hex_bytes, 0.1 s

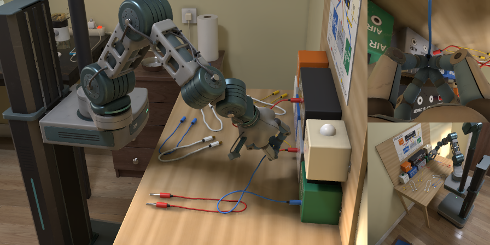R 212 644 1077, 48 75 45, -9 -47 88, 5, tips 0 -15 154, 12 0 154, 0 9 151, -9 0 151. Base. Camera 1551, -2 47 88, 100 5 0

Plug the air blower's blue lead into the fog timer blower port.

7B784D7DD8B076390CFFF80081A7F37F28007E68007E47F181D8007F1800800800
